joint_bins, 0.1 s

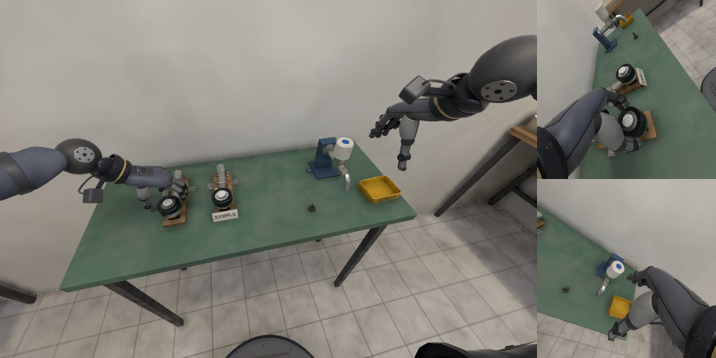R joints -5 121 14 124 93 -52 48, 467 -323 1104, 0 0 -100, 100 0 0, 96, tips 15 -12 123, 21 106 124, 4 106 125, -13 107 122, -28 104 102. L joints 102 60 -115 100 120 -45 -47, 516 231 925, 0 1 -100, -33 94 1, 66, tips 15 -6 125, 23 -88 125, 6 -87 125, -10 -40 66, -21 -39 59. Torso joints 675. Base. Camera 130 -9 1388, 69 -9 -72, -12 -99 0

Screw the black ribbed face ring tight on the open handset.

128 128 128 128 128 128 128 255 128 128 128 128 128 128 128 128 128 128 128 128 128 128 128 136 130 118 137 104 138 171 176 128 128 128 128 128 128 128 128 128 128 128 128 128 128 128 128 128 128 128
